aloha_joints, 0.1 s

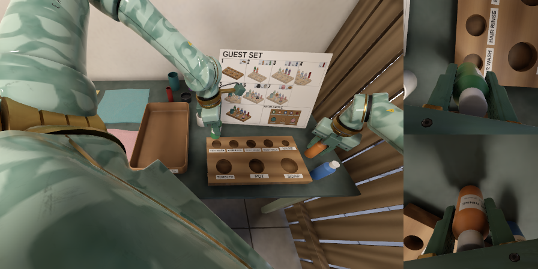R joints 89 2 -104 36 -110 89 -172, 622 -94 870, -1 0 -100, -1 -100 0, 34. L joints -44 131 31 131 99 -45 29, 397 216 950, 15 -22 -96, -82 -57 0, 34. Torso joints 325. Base. Head 42 55. Camera 125 49 1350, 43 39 -82, 67 -74 0
[-0.765, 2.290, 0.541, 2.284, 1.720, -0.790, 0.505, 0.31, 1.552, 0.037, -1.812, 0.627, -1.917, 1.562, -3.000, 0.31, 0.325, 0.000, 0.000, 0.000, 0.731, 0.955]

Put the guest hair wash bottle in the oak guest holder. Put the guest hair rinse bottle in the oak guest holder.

[-0.840, 2.326, 0.552, 2.265, 1.635, -0.742, 0.519, 0.27, 1.551, 0.037, -1.813, 0.626, -1.917, 1.562, -3.001, 0.27, 0.325, 0.000, 0.000, 0.000, 0.731, 0.955]
